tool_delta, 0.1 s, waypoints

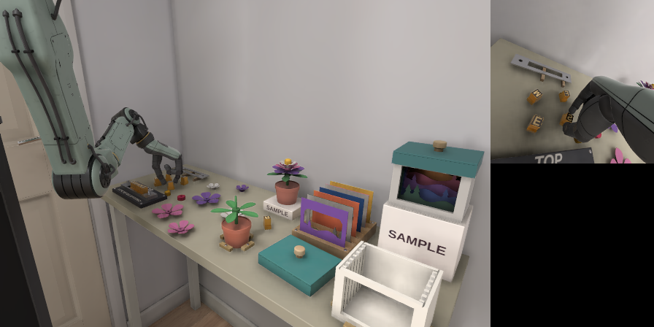R -285 379 1012, 0 100 -1, 94 0 35, 11, tips 19 34 148, 21 77 150, 8 52 89, -13 48 80. Base. Camera 419, 0 30 95, 100 1 0

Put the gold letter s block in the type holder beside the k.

R500500506500500501493t500504500i500494500m500500500r500500499 B500500500
